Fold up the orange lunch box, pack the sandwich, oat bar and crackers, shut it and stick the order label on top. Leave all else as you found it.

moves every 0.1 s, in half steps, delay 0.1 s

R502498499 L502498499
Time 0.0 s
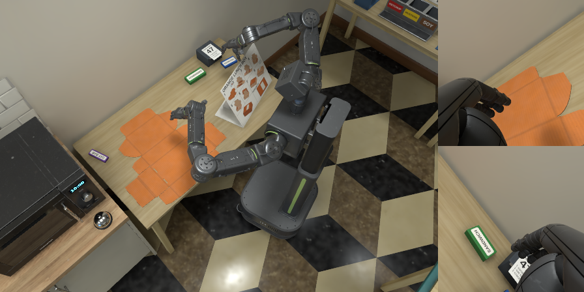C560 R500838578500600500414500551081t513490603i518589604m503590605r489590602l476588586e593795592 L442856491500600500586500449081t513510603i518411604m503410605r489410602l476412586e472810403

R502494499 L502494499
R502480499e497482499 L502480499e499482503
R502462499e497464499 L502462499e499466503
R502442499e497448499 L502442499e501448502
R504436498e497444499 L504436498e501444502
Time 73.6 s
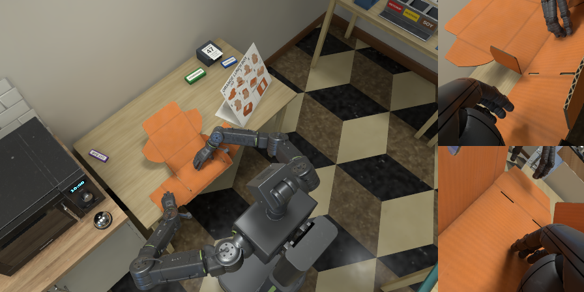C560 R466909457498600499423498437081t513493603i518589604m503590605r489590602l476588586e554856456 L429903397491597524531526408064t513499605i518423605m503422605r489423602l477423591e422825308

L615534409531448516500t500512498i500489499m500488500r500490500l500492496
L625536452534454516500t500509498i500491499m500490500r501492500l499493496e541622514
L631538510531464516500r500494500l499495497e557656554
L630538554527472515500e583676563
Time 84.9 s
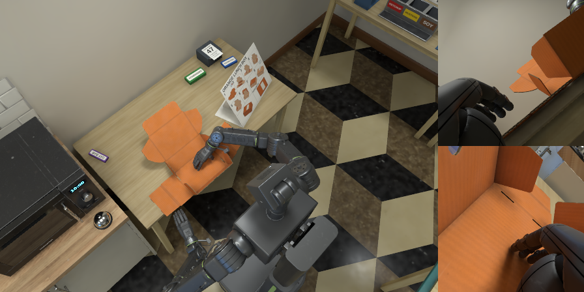C560 R466909457498600499423498437081t513493603i518589604m503590605r489590602l476588586e554856456 L441915386461553575524585453070t512502605i518419606m503420605r489419602l477420590e444861291

L493568505502500501500
L471554531507500504500
L449524556512500505500
Rm499500502 L448472558504500501500
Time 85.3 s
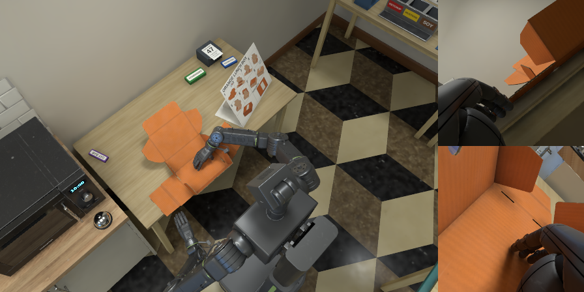C560 R466909457498600500423498437081t513493603i518589604m503590605r489590602l476588586e554856456 L440924387461551576523586454070t512502605i518419606m503420605r489419602l477420590e447866296

L461424546491502495500
L484394528472504487500
L502384523459506480500m500499500e445408445
L517386523447508476500e447406454
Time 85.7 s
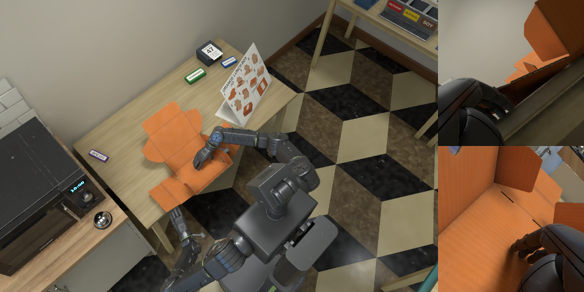C560 R466909457498600499423498437081t514494603i518589604m503590605r489590602l476588586e554856456 L433917394461553575524585452069t512502605i518419606m504421605r490423603l477420590e443863297

L530394523444512473500e448408471
Rt499500500 L532408527446528477500m499498500
Rm502499501 L529422533455544482500
L530444544469554490500
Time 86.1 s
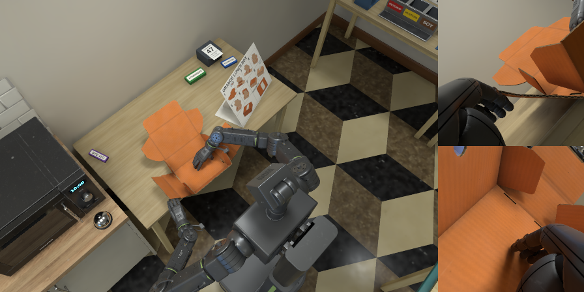C560 R466909457498600500422498437081t514495603i518589604m501591605r489590602l476588586e554856456 L436902398473577558531564429070t512502605i517420606m503419606r489419602l477420590e435849291

Rm503498501 L540466555484554494500m500501500
L560492568493544496500
Rm504498501 L571510571494530498500i501499499
L558516555
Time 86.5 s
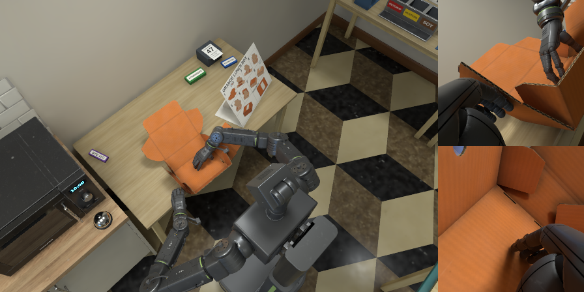C560 R466909457498600500422498437081t514494603i518589604m501591605r489590602l476588586e554856456 L442895405492585551512552415070t512502605i517420606m503419606r489419602l477419590e430842296

Rm504498501 L529510525
Rt498500500m504497501 L487498475500498500500i502498500e502490476
L456490431503492500500e512474428
L453490399504488501500e521464396
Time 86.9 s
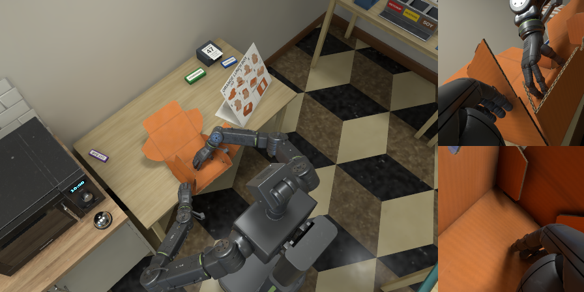C560 R466909457498600500422498437081t514494603i518589604m502591605r489590602l476588586e554856456 L448897411496586550507551414070t512502605i517419605m503420606r489419602l477419590e429844302

Rm505497502 L469488386502490501500
L503476392494496500500
Rt497500500m504496502 L528456416487504500500
L537432466479516497500i499501500
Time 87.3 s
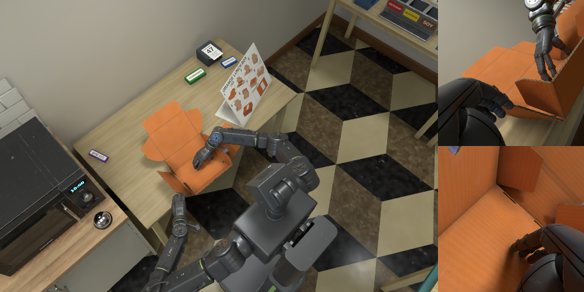C560 R466909457498600500422498437081t514494603i518589604m504591605r489590602l476588586e554856456 L442895394493586551511551415070t512502605i519418605m503420606r489419602l477419590e432838287

L534414513471526497500t500499500i499503501m500501500r500501500l500502501
L522420551469538500500t500493500i499509501m500507500r500506500l500507502
Rt499501500m501495502 L508438570469546502500t500488500i500513500m500511500r500511500l500512502
Rm501494502 L495460580470552504500t500489500m500512500r500511500l500508501
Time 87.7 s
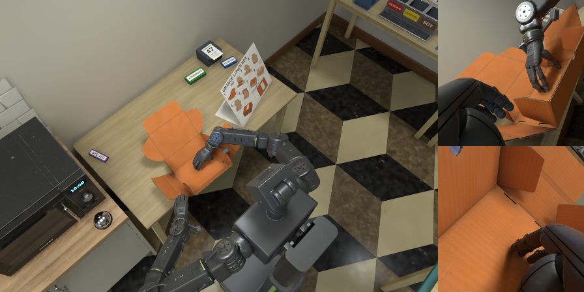C560 R466909457498600500422498437081t512494603i518589604m505591605r489590602l476588586e554856456 L447884392499592540502540408066t513500605i518422606m503422606r489421602l477422591e429826286

Rt499501500m500494502 L484470586470554504500t500491500i500507500m500505500r500506500l500505500
L469474582474544509500t500497500m500504500r500505500e470370648
Rt500501500m499493502 L463478568478534510500i500501500e487428605
L469482555482528508500t501487498i500508499m500506499e495492561
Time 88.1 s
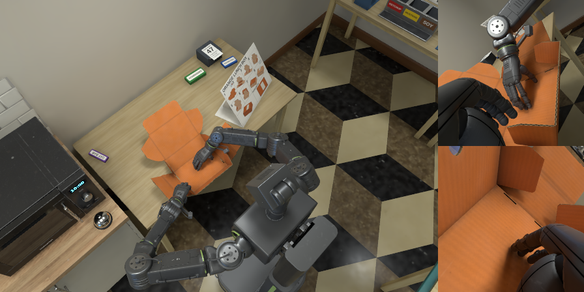C560 R466909457498600500422498437081t513494603i518589604m506591605r489590602l476588586e554856456 L447879404507597524474525407043t513488605i518433606m503432606r489431602l477432592e421807310

L481486550486530504500t500500499i500501500m500501500e495524551
Rm498492502 L478492563491534511500t500501500i500499500e498528567
L466496582496540517500e501536582
L456500600501546527500e506538600
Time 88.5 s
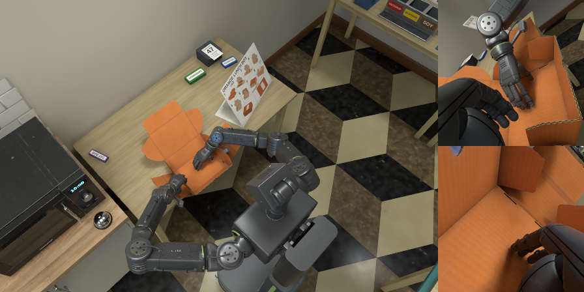C560 R466909457498600500423498437081t512493603i518589604m505591605r489590602l476588586e554855456 L442877413504599514459515410037t513485604i518436606m503435605r489433602l477432592e420807319

L449502609502548531500
Rm498492502 L442506614504548535500
Rt501501501 L438508613507546535500
Rm498491502 L453506586505534528500
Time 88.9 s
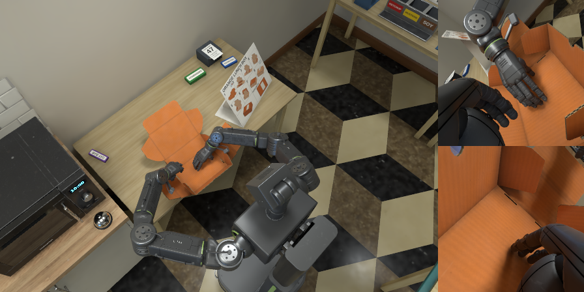C560 R466909457498600499423498437081t512493603i518589604m504591605r489590602l476588586e554856456 L434877429493599514436507423041t513487604i518434605m503434606r489433602l477432592e421813336

L471506549504520517500
L489502519
Rt501500500m497491502
hold
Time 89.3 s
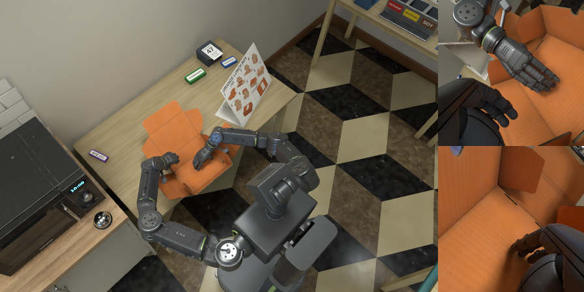C560 R466909456498600500423498436081t512493604i518589604m504591605r489590602l476588586e554856456 L427878440485597518425500434041t513487604i518434605m503434606r489433602l477432592e425817347

Rt502500500
hold
Rm497490502
Rt503500500
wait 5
Rt503501500
Rm497489502
Rt503500500
hold
hold
hold
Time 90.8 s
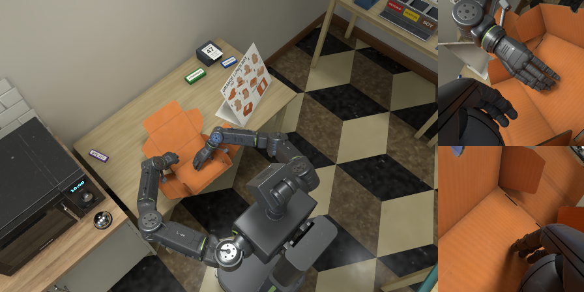C560 R466909456498600499423498436081t514493603i518589604m503590605r489590602l476588586e554856456 L427878440484597518425500434041t513487604i518434605m503434606r489433602l477432592e425817347

hold
hold
hold
hold
Rm497489502
hold
hold
Rm497488502
hold
hold
Rt502501500
hold
hold
hold
hold
hold
Rm498488503
hold
hold
hold
Rm498487502
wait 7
Rt501501500
hold
hold
hold
hold
hold
Rt500501500
Rm497487501
hold
hold
hold
Rm499490502
Rm500492503
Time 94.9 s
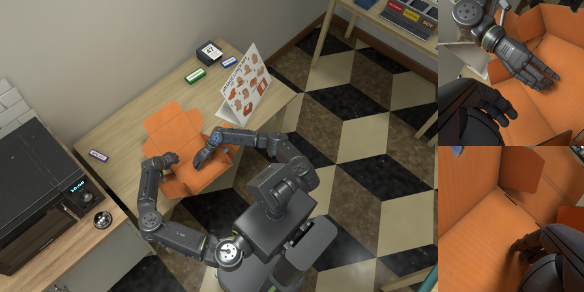C560 R466909456498600499423498436081t514493602i518589604m501586605r489590602l476588586e554856456 L427878440484597518425500434041t513487604i518434605m503434606r489433602l477432592e425817347

Rt499500500m500494503
Rm500495503
Rt499497501m501497503
Rt499496501m501498502
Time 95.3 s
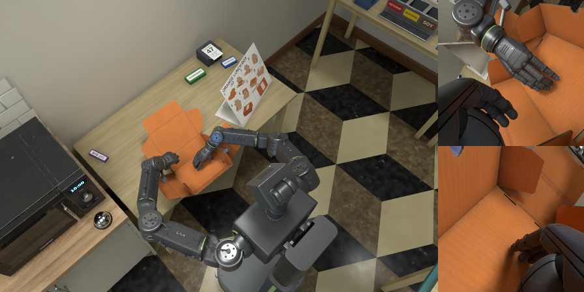C560 R466909457497600499423497437081t514492603i518589604m502585606r489590602l476588586e554856456 L427878440484597518425500434041t513487604i518434605m503434606r489433602l477432592e425817347

Rm501499502
Rm501499502
Rm501500502
Rm501501501 L499506502500502500500t500496500i500504500m500505500r500504500l500504500
Rm501502501 L493526505500504500500i500502500m500502500r500505500l500505500
Rm501503501 L491546508500506500500t500499500i500501500r500504500l500503500e512528526
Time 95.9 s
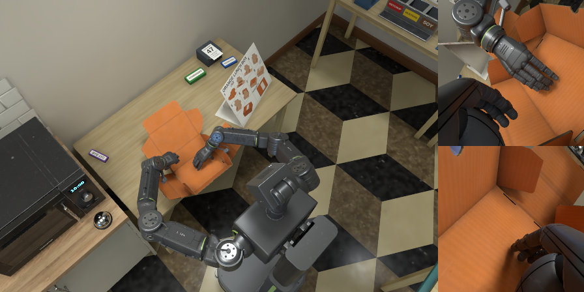C560 R466909457497600499422497437081t513490603i518589604m503586606r489590602l476588586e555856456 L427878440484597518425500434037t513486605i518436605m503437606r489435603l477434592e425818348

Rt499499500 L491560508500506500500t500496500i500505500m500505500r500505500l500504500
Rm502504501 L492566506t500496500r500505500l500505500
L496568505500504500500i500506500m500506500
Rm502505501 L499564502i500501500m500501500
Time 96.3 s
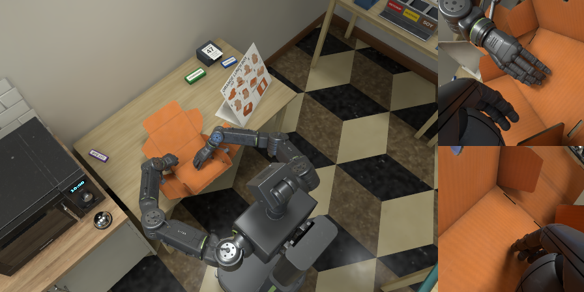C560 R466909457497600499422497437081t512489603i518589604m503586606r489590602l476588586e555856456 L426887441485597519423500437028t513482605i518441605m503441606r489442603l477440592e427824351

Rm501505500 L500544500t500492498i500505499m500503499
Rm501506500 Lt500497500i500501500m500501500
Rt501501500m501506500 Lt500495499i500504499m500503499
Rm501507500 Lt500503501i500499500m500501500r500505500l500505500
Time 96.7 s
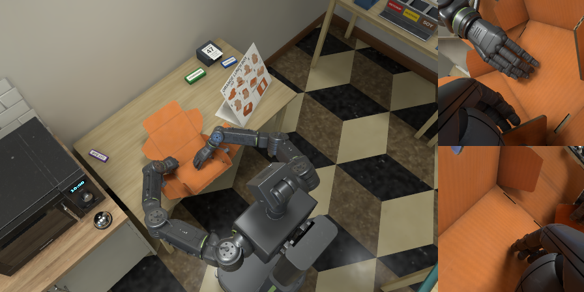C560 R466909457497600499422497437081t512489603i518589604m503587605r489590602l476588586e555856456 L426894442485597519422500437020t513476604i518444605m503444605r489443603l477441592e429828353

Lt500497500i500504500m500505500r500506500
Rm502508500 Lr500506500l500505500
Lt500496500i500504500m500505500r500506500l500505500
Lt500497500i500504500m500505500r500506500l500505500
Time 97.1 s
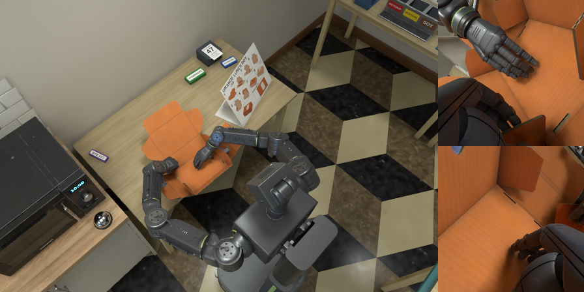C560 R466909457497600499422497437081t513490603i518589604m503587605r489590602l476588586e555856456 L426894442485597519422500437015t513475604i518447605m503448605r489448603l477446592e429828353

Rm501506500 Lt500497500i500504500m500505500r500506499l500505500
Lt500497500i500504500m500505500r500506499l500505500
Rm500501501 Lt500497500i500505500m500505500l500505500
Rt501500500m500498502 Lt500496500i500505500m500505500l500504500
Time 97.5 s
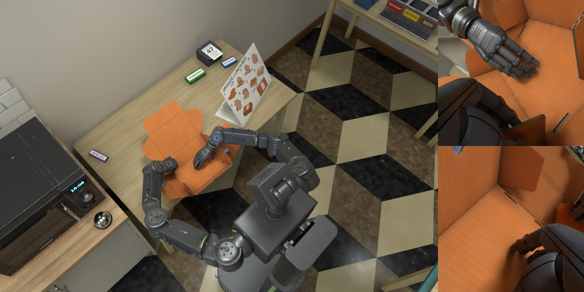C560 R466909457498600499422498437081t512489603i518589604m504595604r489590602l476588586e555856456 L426894442485597519422500437007t513472604i518452605m503454605r489455602l476452592e429828353

Rt501498499m500496502 Li500505500r501500500
Rt501497499i500501500m499495502 Lt500496499i500502499m501502499r500501500l501504500
Rt501497499m499494502 Lt501489496i499504498m501503498
Rt500498499m499492502 Lt502481492i499507496m501505497r500502499
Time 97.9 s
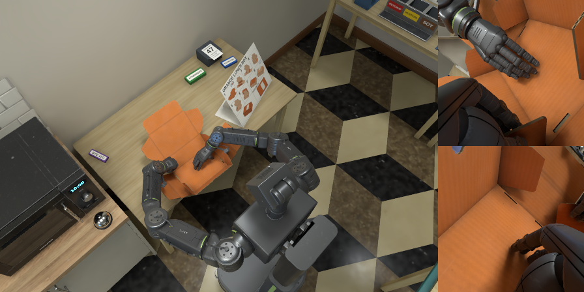C560 R466909457498600499423498437081t513487602i518589604m504596605r489590602l476588586e554856456 L426894442485597519422500437001t513470605i518456605m503457606r490457602l476456592e429828353

Rm499491502 Lt502481492i499508496m500506496r501503499
Rt500500499m499490502 L505502494502500501500t502481492i500509496m500507496r501504498l500502499
Rt501500500m499489502 L517508480505500504500
Rt500503502m499488502 L527512468508502507500m501507497
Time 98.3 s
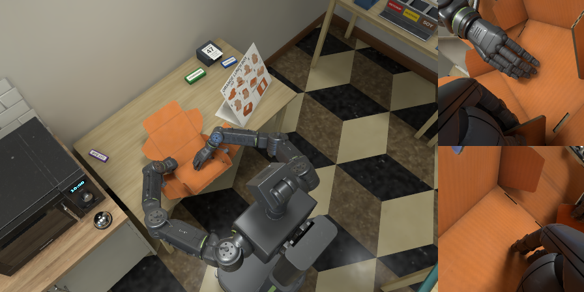C560 R466909457498600499423498437081t513485601i518588605m504595604r489590602l476588586e554856456 L426894442485597519422500438000t513468604i517457604m503457605r490457602l477458592e429828352

Rt500504502 L523512470i499508497r500502499
Rt500504502i500502499m499486502 L515508479i498507497
Rt500505502m500485503
Rm500485503
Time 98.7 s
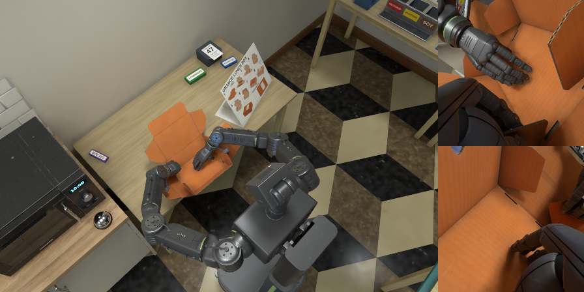C560 R466909457498600499423498437081t513487602i518588605m503595604r489590602l476588586e554856456 L429896438482596523421500439000t512469604i518458604m503458605r489457602l477459592e426828347

Rt500505502i500503499m499484503
Rm499484503
Ri500503499m499485503
Rt500504501i500501500m499486503 Lt504479491
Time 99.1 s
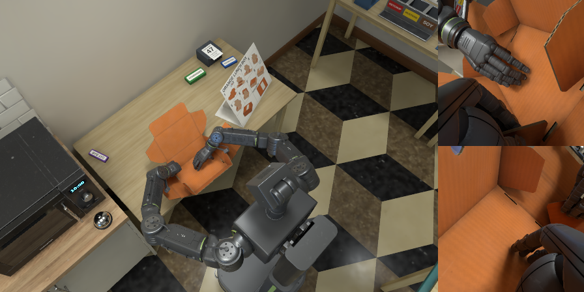C560 R466909457498600499423498437081t513489603i518589604m504591604r489590602l476588586e554856456 L429896438482596523421500439000t512469604i516458604m504458605r489457602l477459592e426828347

Ri500499500 L513506498502484501500t506468482i500514493m501510495r501504498e496482499
Rm499490502 L528514498506464505500t508462474i499519489m501512493r501505498l501502499
Rm499493502 L539520497501460498500t508462474
Rm499495502 L541522495494470489500t508461474m500513493
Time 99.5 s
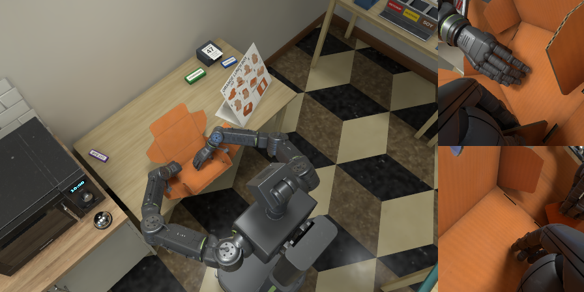C560 R466909457497600499423497437081t512491604i518589604m503584605r489590602l476588586e554856456 L430896438479595522425499434000t512468604i517458604m505458605r489458601l477458592e425825346

Rt501500500m499497502 L534520497481490473500l500503499
Rm499498502 L527516499472508462500r501505498
Rm499499502 L521516500470514458500m501511493
Rt500499500m499501502 L517516502473512461500
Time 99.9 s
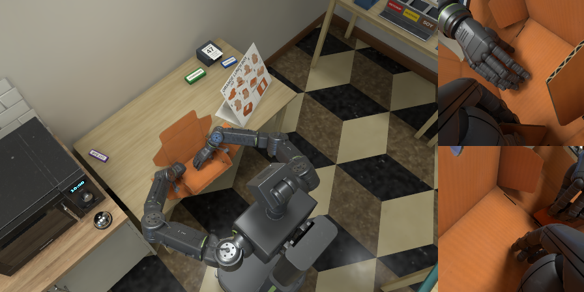C560 R466909457497600499423497437081t513491603i518589604m503584605r489590602l476588586e554856456 L435900437485598514432500426000t512467604i518458605m503459605r490459601l477460591e426825349

Rm499502502 L510520501476506469500i498522488
Rm498503502 L507522501480504475500
Rm498505502 L504526501480502477500i498523487r500500501
R503514500i500497501m498500501r500499500l500499500 L503528500479502479500
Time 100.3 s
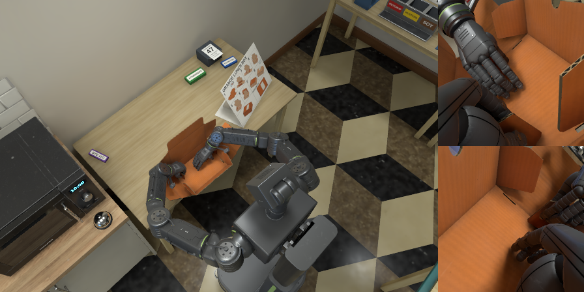C560 R466909457497600499423497437081t513490603i518589604m504584606r489590602l476588586e555856456 L437902437503600501429503430000t515466603i517456605m505459604r490462600l477461591e431832355

R501474498502502494500t500506501i500490502m499494500r500493500l500495503 L503528500483500483500t505464475i498523486m500511495r500502499
R497418497502504494500t500511501i500491501m500491499r500488500l500492504
R496372499t500507500i500493500r500489500 L503526497491500492500
R496352499501504498500t500505500i500495500r500496500l500493503
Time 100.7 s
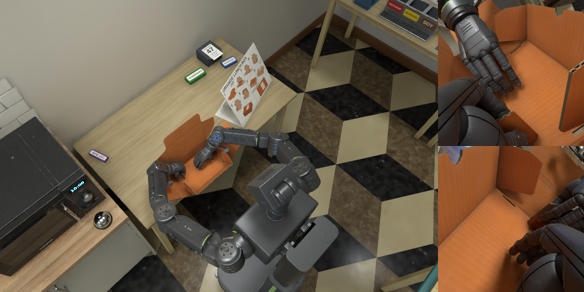C560 R467905456499600500422499437072t513496605i518581606m503579606r489583603l476583588e555855457 L438903438511599495429504430000t516466603i517457605m503460604r490463600l479461591e435835361

R506382505507502504500t500508500i500491500m500495500r500495500l500492502e521452531
R520424514517498514500t500506500i500494500m500495500r500491500l500492502
R538464530529494525500t500505500i500495500m500495500r500495500
R556490545538492533500t500505500i500496500m500496500r500496500
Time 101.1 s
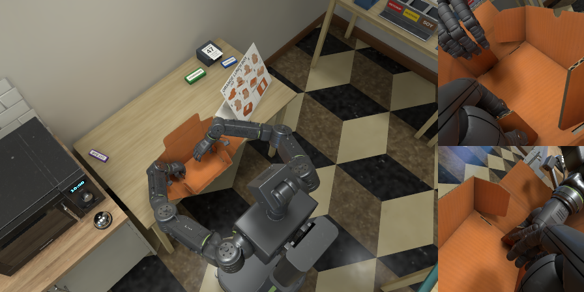C560 R467885457497600504421500438055t513504605i518572605m503573605r489574603l476573592e558847462 L438903438511599495428504431000t516466603i518456605m503460604r490463600l479461591e436835361

R573502560544490538500t500502500i500498500m500499500r500497500
R585510570547490538500t501515499i500492500m500496500
R571508558538490530500t500502500i500499500m500499500
R546506539
